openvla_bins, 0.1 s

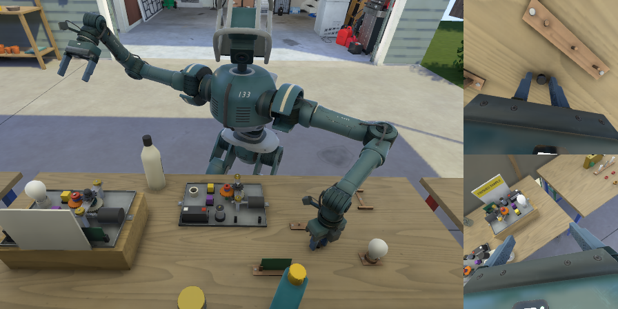R -561 -281 893, -31 94 -11, -91 -26 31, 110. L 283 291 822, -3 79 61, 92 -22 32, 35. Base. Camera 743, 2 -79 -61

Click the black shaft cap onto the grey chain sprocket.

128 128 128 128 128 128 255 128 128 128 128 128 128 81 128 128 128
